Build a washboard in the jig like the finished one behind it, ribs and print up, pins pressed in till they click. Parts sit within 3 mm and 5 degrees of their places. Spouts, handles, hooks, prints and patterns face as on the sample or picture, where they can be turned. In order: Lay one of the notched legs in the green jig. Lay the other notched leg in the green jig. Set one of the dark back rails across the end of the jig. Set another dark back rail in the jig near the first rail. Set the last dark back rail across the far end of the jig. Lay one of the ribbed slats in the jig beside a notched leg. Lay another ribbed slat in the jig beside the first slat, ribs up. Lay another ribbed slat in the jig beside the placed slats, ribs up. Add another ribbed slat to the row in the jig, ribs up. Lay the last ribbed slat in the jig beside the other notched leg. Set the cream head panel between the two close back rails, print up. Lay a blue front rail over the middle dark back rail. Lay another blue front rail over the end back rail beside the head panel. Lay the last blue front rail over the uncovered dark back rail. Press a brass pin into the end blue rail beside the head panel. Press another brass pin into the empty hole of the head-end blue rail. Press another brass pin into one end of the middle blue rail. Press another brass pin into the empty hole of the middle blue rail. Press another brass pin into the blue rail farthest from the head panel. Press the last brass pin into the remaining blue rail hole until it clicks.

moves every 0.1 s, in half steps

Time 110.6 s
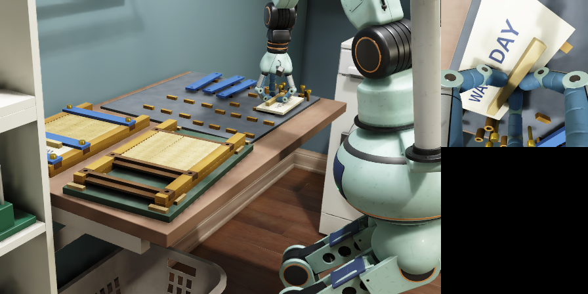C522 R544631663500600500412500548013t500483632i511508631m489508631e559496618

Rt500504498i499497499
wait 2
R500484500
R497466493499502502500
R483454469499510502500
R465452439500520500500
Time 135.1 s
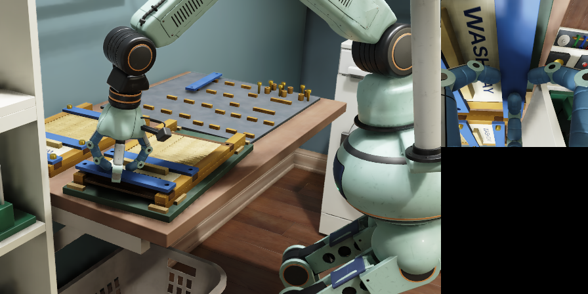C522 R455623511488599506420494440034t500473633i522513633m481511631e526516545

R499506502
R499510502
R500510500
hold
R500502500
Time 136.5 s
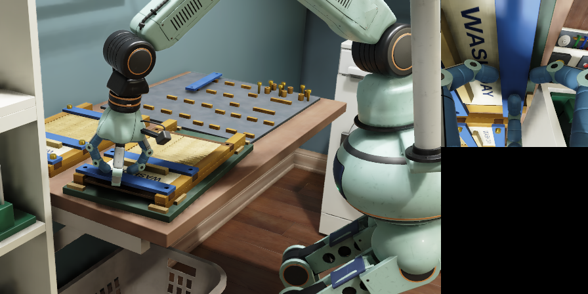C522 R455624511488599506420494440040t500470633i525515633m478512631e525516545

R505474531498504499500m495503501
R510478558498504499500
R516484589497506500500
R518490610496508499500
R520496619497508498500
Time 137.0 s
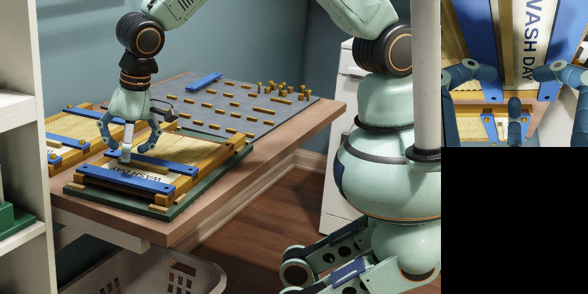C522 R458619530488599504417493445046t500469633i527516633m474515632e530507556

R521500624497510498500
R521500624496510499500
R521500620496510499500
R521500620497510498500
R520500621497508498500
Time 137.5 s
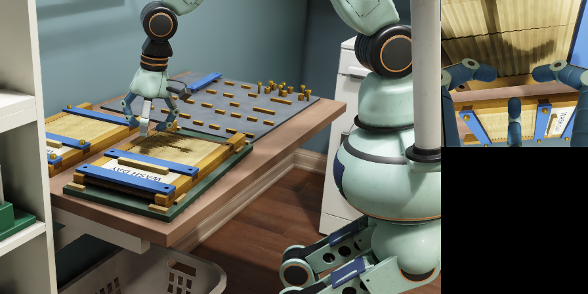C522 R464619563490599500412491453046t500469633i527516633m473515632e535500572

R520498621498508499500i500499499
R522500623498510499500
R521500620497510498500
R522500623497510498500
R522500623498510499500
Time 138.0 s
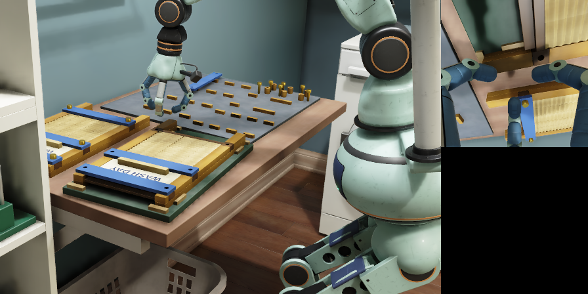C522 R470619596491600497409490461046t500469633i527515632m473515632e538498586

R522500623498510499500
R521500620497508498500
R522500623497508498500
R522502623497510498500
R521502620498510496500
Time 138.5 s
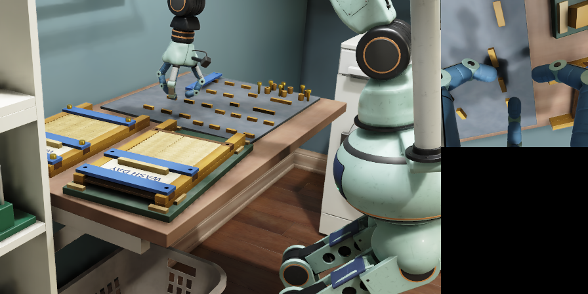C522 R476619629491599494405490469046t500469633i527515632m473515632e539501600

R523500621498510496500
R521500620498510499500
R521500620498510499500
R521502620497508498500
R523502621497508498500
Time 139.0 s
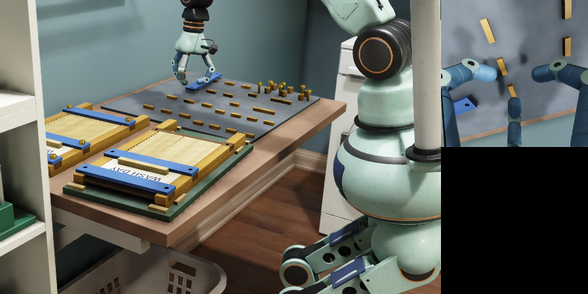C522 R482619662493599491403491478046t500469633i527515632m473515632e538510617

R522502623498510499500
R520500619498510499500
R521502617497510498500
R520510614497508498500
R519518606498508499500
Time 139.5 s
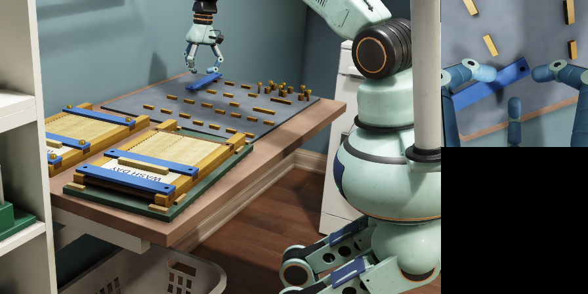C522 R488619695494599487401492487046t500469633i527515632m473515632e540529637

R514530578500506500500
R508538552500504500500
R503532527
R501518508
R500506500
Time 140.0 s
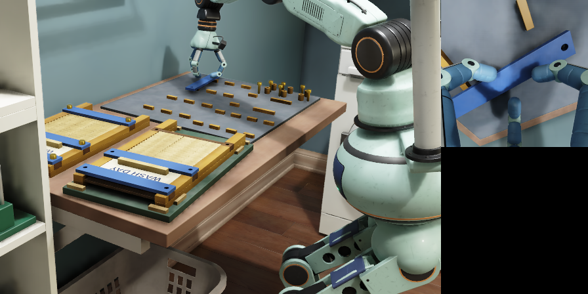C522 R491627708494599486401493490046t500469633i527515632m473515632e541545646

hold
hold
R497508500
R498516499
R500518500
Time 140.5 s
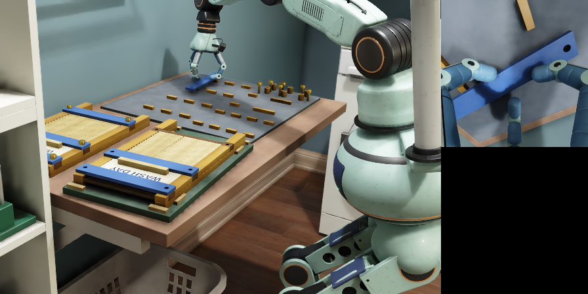C522 R490629708494599487401493490046t500469633i527515632m473515632e541545646

R500514500t500505499i495497500m505497500
R500510500t500511499i491495500m509495500
Rt500510500
R500502500t500505500i496498500m504498500
Rt500500499m502498499
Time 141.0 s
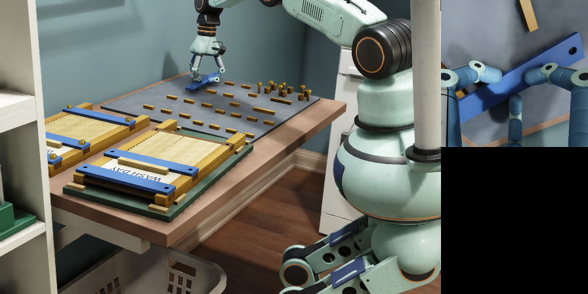C522 R491631708494599487401493490033t500475634i519511632m478515634e541546646

Rt500501498i499500499m503496497
hold
hold
hold
R500486500
